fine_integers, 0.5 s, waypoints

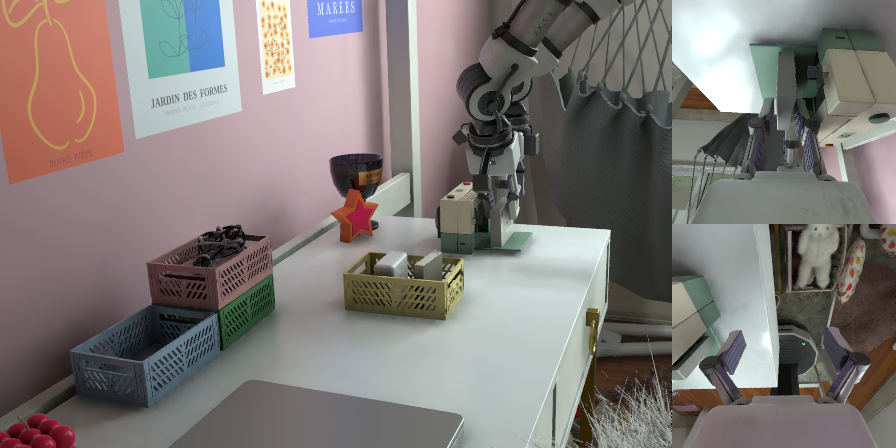R 649 -23 792, 0 0 -100, 0 -100 0, 96. L 631 132 824, -2 -42 -91, 100 0 -2, 25. Camera 354 1350 1151, 41 -87 -27, -91 -41 -5
64887,-2278,79229,-31415,10,66,9600,63053,13171,82387,19864,19897,-4674,2532

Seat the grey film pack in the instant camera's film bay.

64889,-2250,79191,-31416,9,60,9599,61277,13463,86887,19838,19886,-4530,2533
